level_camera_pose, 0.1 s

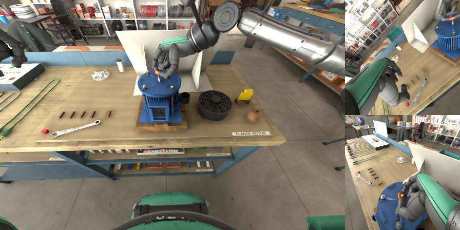R -45 210 332, -47 82 -33, -58 0 82, 8, tips 17 29 106, 18 61 108, 6 44 71, -10 40 63, -21 39 57. L -339 136 221, 0 100 -1, -14 -1 -99, 11, tips 18 -29 107, 17 -66 108, 7 -43 74, -10 -41 66, -21 -39 59. Base. Head -2 43. Camera 410, 0 78 63, 100 -1 0
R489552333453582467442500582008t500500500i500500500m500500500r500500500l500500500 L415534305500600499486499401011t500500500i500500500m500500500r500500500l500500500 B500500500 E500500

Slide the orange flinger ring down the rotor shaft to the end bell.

R489552333458586470442501582000t503520490i505480487m500500498r500500498l501500498
